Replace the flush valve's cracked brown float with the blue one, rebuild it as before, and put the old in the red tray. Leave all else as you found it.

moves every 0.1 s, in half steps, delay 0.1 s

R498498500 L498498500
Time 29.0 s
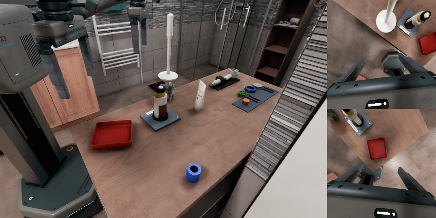C536 R440563362500600500484500401128e399507288 L474564458500600500484500401128e441509535

B500500505
B500500519
B500500537
B500500553
B500500563
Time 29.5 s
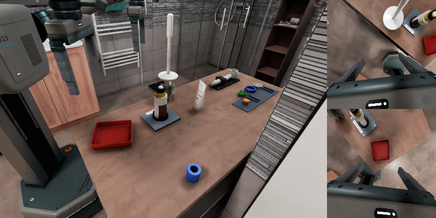C536 R444563370500600501491501400128e407508292 L472564468500600500491500400128e435509541

B500500566
B500500561
B500500551
B500500535
B500500517
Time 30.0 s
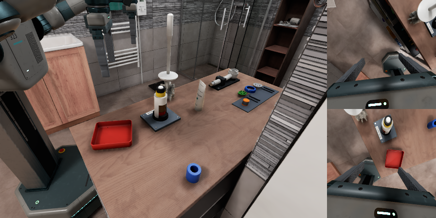C536 R454563396500600500512500401128e434507313 L460564498500600500512500401128e408509562

hold
hold
hold
hold
hold
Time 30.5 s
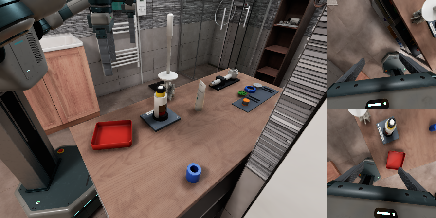C536 R454563398500600500514500401128e437507316 L459564500500600500514500401128e404509564

E493502
E471507
E438514
E405521
E385526
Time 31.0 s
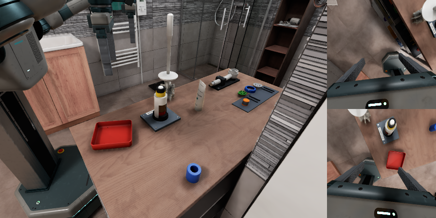C536 R454563398500600500514500401128e437507316 L459564500500600500514500401128e404509564

E384526
E402522
E435514
hold
hold
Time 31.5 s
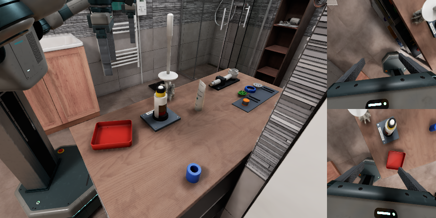C536 R454563398500600500514500401128e437507316 L459564500500600500514500401128e404509564

hold
hold
hold
hold
R502480499500506500460
R509466500500514500460
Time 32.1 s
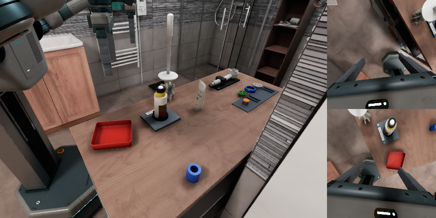C536 R454563398500600500514500401127e437507316 L459564500500600500514500401128e404509564

R527468501500524500460
R545484501500532500466
R563508503500538500500
R574526503500544500500e519512522
R581538504499546498500e520514524
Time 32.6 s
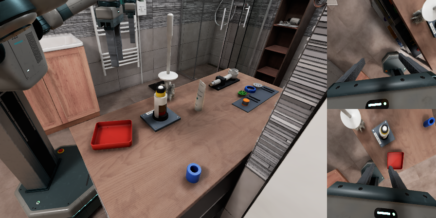C536 R462560398499600500495500400054e438506318 L459564500500600500514500401128e404509564

R583542503499548498500
R583542503499548498500
R583542503501548497500
R583542503501548497500
R582544501499548498500
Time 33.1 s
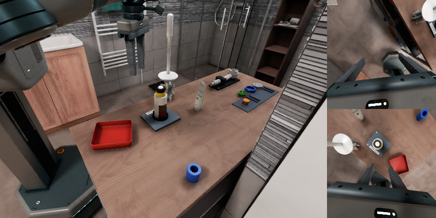C536 R479568399499600500462500408054e442509323 L459564500500600500514500401128e404509564

R581542504499548498500
R580540502499546498500e525520539
R572536504501542497500e522516538
R560530501501534497500
R538520502501524497500
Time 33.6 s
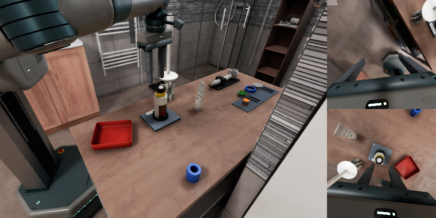C536 R496577400499600500434499425054e447514329 L459564500500600500514500401128e404509564

hold
hold
R499498498
hold
hold
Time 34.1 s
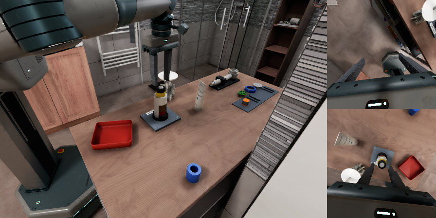C536 R500579400500600500429500430054e448515332 L459564500500600500514500401128e404509564

hold
hold
R496496500
hold
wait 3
R497498499500542500500
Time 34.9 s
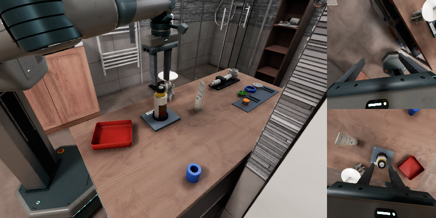C536 R499579400500600500429500430054e448515331 L459564500500600500514500401128e404509564

R497498499500584500500
R497498499500620500500
R497498499500632500500e498480510
R498498501500636500500
R497498499500636500500
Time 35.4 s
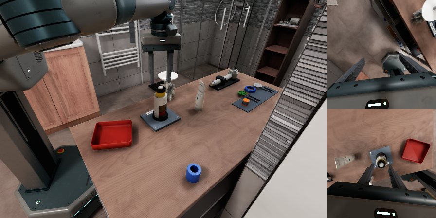C536 R499579400500600500401500485054e447513332 L459564500500600500514500401128e404509564

R498498501500636500500
R497498499500636500500e496480511
R499498498499638498500
R497496499499638498500
R497498499499638498500
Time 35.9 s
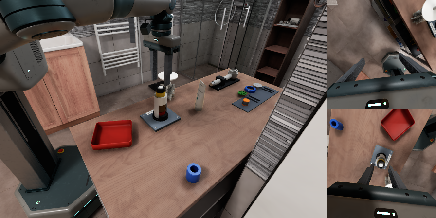C536 R499579400500600500431500572054e446508333 L459565500500600500514500401128e404509564

R497496499500636500500e495476513
R497498499500636500500
R497498499500636500500
R498498501500638500500
R497498499500638500500e495474518
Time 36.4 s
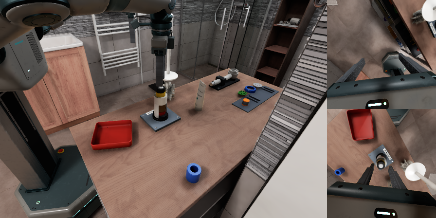C536 R499579400500600500519500598054e445503335 L459564500500600500514500401128e404509564

R497498499499638498500
R497498499499636498500
R497498499499636498500
R499500498500632500500
R498508496500610500500
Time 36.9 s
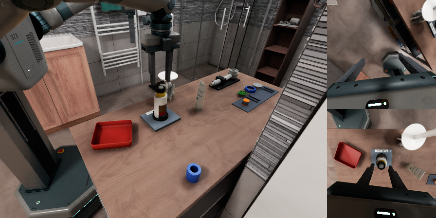C536 R499579400500600500591500541054e443497337 L459564500500600500514500401128e404509564

R502520495500584500500
R499530494500562500500e504500514
R500534496500552500500
R498536496500548500500
R499532498500544500500
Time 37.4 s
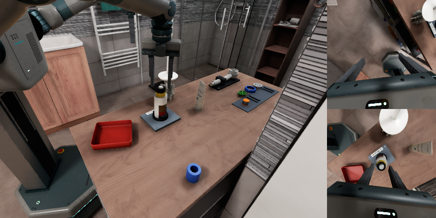C536 R500584399500600500599500486054e442495339 L459565500500600500514500401128e404509564

R497522499500530500500
R497512499500516500500
hold
R497500499500502500466
hold
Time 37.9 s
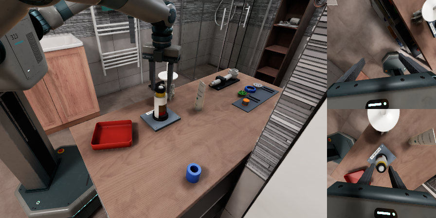C536 R500588399499600500595501470053e443495340 L459564500500600500514500401128e404509564

hold
hold
R499498498501492497500
R499496498501454497500
R499496498502408499500
R499494498500374500500
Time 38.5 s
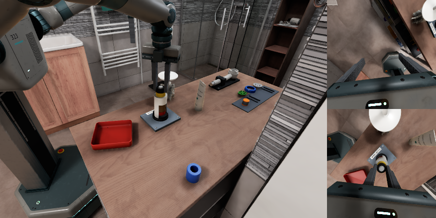C536 R500588399499600500597501475033e443496340 L459564500500600500514500401128e404509564

R499494498500358500500
R499492498500354500500e511532486
R499492498500352500500e510530489
R499492498500350500500e510530489
R499492498500350500500e511532490
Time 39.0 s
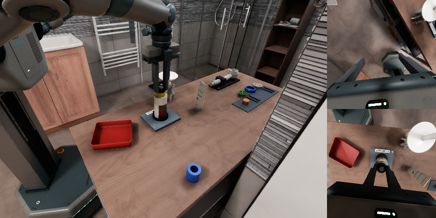C536 R500588399500600499577500564033e445502336 L459564500500600500514500401128e404509564

R499492498500350500500e511534490
R499492498500350500500e510532493
R499492498500352500500e511534495
R499492498500352500500e509530496
R499492498500352500500e510528498
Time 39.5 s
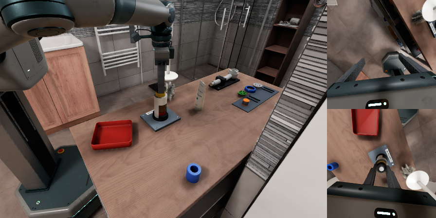C536 R500587399500600500483500599033e446508333 L459565500500600500514500401128e404509564

R499492498500350500500e508524498
R499492498500350500500
R499490498500350500500
R499490498500350500500
R499490498500352500500
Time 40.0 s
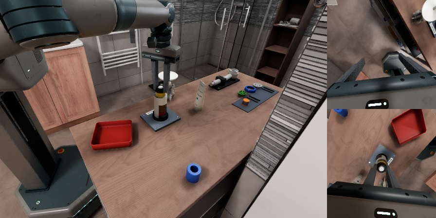C536 R500587399501600500407500536033e447513331 L459564500500600500514500401128e404509564

R499490498500352500500e508520503
R499492498500352500500e506516504
R499492498500350500500
R499492498500350500500
R499492498500350500500
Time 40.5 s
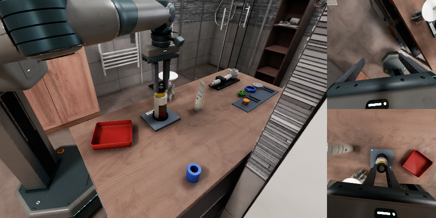C536 R500587399500600501422500438033e448517330 L459564500500600500514500401128e404509564

R499492498500352500500
R499492498500352500500e508516507
R499492498500350500500e506510508
R499492498499350498500
R499492498499358498500
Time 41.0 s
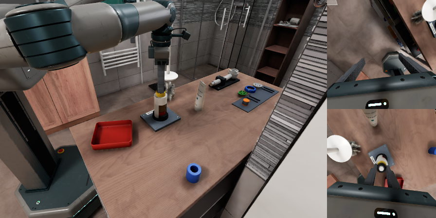C536 R500587399499600500514501401033e449521330 L459564500500600500514500401128e404509564

R499492498499398498500
R499492498500442500500
hold
hold
hold
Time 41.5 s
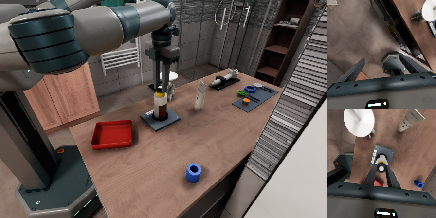C536 R500587399499600500572501431033e450523330 L459564500500600500514500401128e404509564

hold
R499492498499500498513
hold
hold
hold
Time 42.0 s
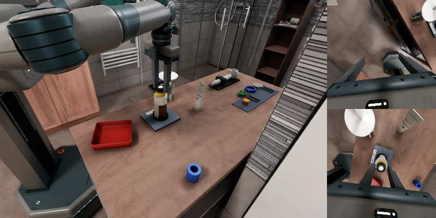C536 R500586399500600500573500431046e450523330 L459564500500600500514500401128e404509564

R498500501500526500500
R498500501500570500500
R498500501500612500500e502492508
R498500501500636500500
R497500499500644500500
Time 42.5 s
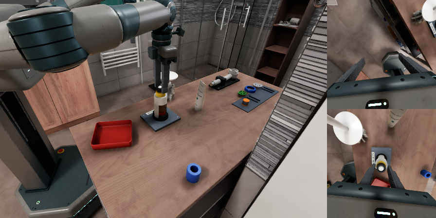C536 R500586399500600500541500409046e450522330 L459564500500600500514500401128e404509564

R497502499500648500500e498486505
R497500499502648499500
R497498499502650499500
R497498499500648500500
R497498499500650500500e500482509
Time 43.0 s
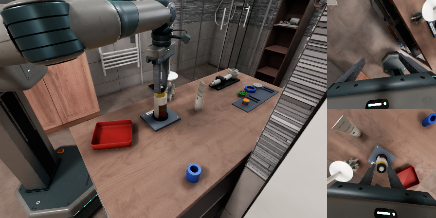C536 R500587399500600500443500418046e449519331 L459564500500600500514500401128e404509564

R498498501500648500500
R497498499499650498500
R497498499500648500500e498480510
R497498499500648500500
R497496499500648500500
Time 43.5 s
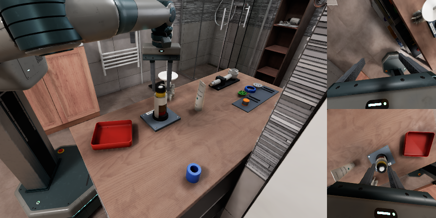C536 R500587399500600500400500507046e448515331 L459564500500600500514500401128e404509564

R497498499499650498500
R497498499499650498500e497478512
R497498499499648498500
R497498499500648500500
R497498499500648500500e496474515
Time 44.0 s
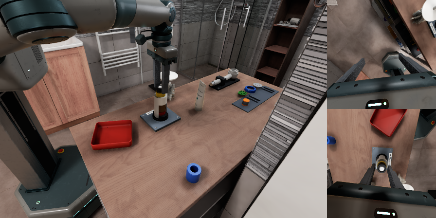C536 R500587399500600500455500589046e447510333 L459564500500600500514500401128e404509564

R497498499500650500500
R497498499499650498500
R497496499499650498500
R497498499499648498500
R498498501500648500500e495470522
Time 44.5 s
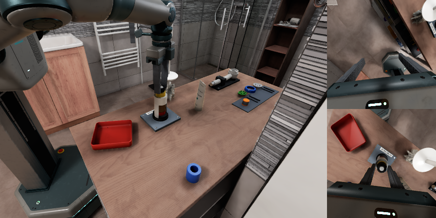C536 R500587399500600500555500584046e446505335 L459564500500600500514500401128e404509564

R498498501500648500500
R499496498500648500500
R497498499500648500500
R497498499499624498500
R497498499500580500500
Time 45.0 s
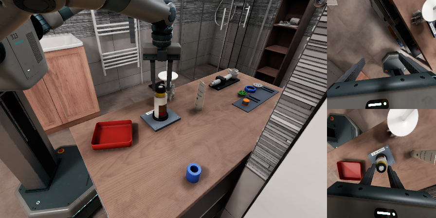C536 R500587399500600500600500496046e444498338 L459564500500600500514500401128e404509564

R497498499500538500500
hold
R499498498500504500474
R497498499
R497498499
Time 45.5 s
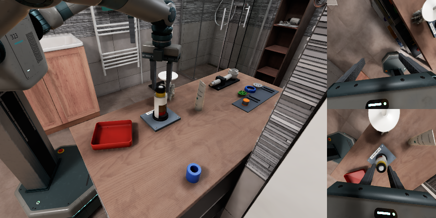C536 R500587399499600500596501471034e443496340 L459564500500600500514500401128e404509564

hold
R499498498499474498500
R499496498499430498500
R499496498500388500500
R499494498500364500500e512534488
R499494498502354499500
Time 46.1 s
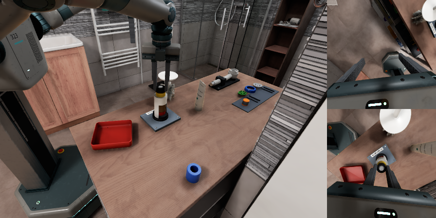C536 R500587399499600500600501500033e444498338 L459564500500600500514500401128e404509564

R499492498502352499500
R499492498502350499500
R499492498500350500500e509530491
R499492498500350500500e510530493
R499492498500352500500e509526496
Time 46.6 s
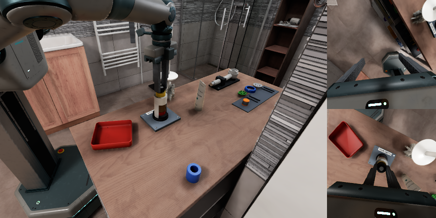C536 R500587399500600500552500585033e445505335 L459564500500600500514500401128e404509564

R499492498500352500500e508528494
R499492498500352500500e509528496
R499492498500350500500e509528496
R499492498501350502500e510530498
R499492498501350502500e508526498
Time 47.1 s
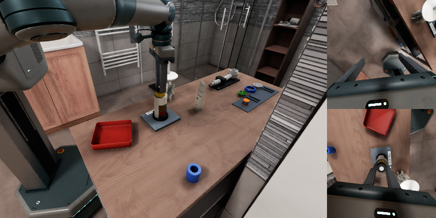C536 R500587399500600500453501588033e447510333 L459564500500600500514500401128e404509564

R499492498500352500500
R499492498500352500500
R499492498500352500500
R499492498500350500500e507522501
R499492498500350500500e505516502
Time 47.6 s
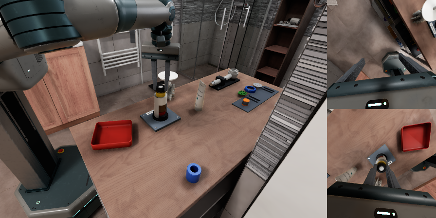C536 R500586399500600500400500504033e448515331 L459564500500600500514500401128e404509564

R499492498500350500500
R499492498500350500500
R499492498500352500500
R499492498500352500500
R499492498500352500500e508516507
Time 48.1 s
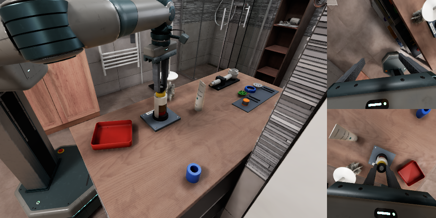C536 R500586399500600500446501416033e449519330 L459564500500600500514500401128e404509564

R499492498500350500500e505510506
R499492498500350500500
R499492498500350500500
R499492498500376500500
R499492498500420500500
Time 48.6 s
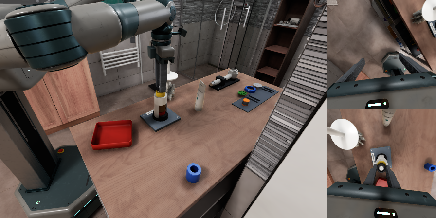C536 R500586399500600500546501411033e449522330 L459564500500600500514500401128e404509564

hold
hold
hold
hold
R500492500499500498513
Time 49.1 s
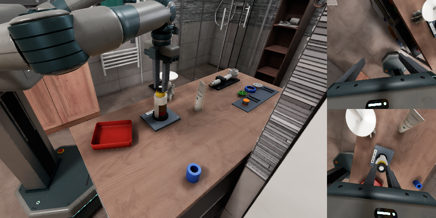C536 R500586399499600500574501432033e450523330 L459564500500600500514500401128e404509564

hold
hold
hold
R497500499500508500500
R497500499500546500500
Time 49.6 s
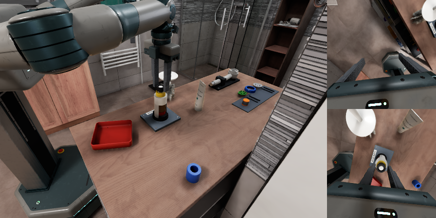C536 R500585399500600500574500432046e450523330 L459564500500600500514500401128e404509564

R497500499500592500500
R497500499500626500500e502490508
R497500499500642500500
R497500499500648500500
R497502499500650500500e498484505
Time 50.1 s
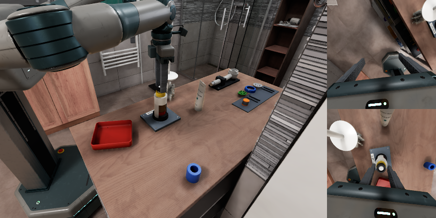C536 R500586399500600500524500403046e449521330 L459564500500600500514500401128e404509564

R497500499502650499500
R498498501502648499500
R497498499500648500500
R497498499500648500500e498480510
R498498501500650500500
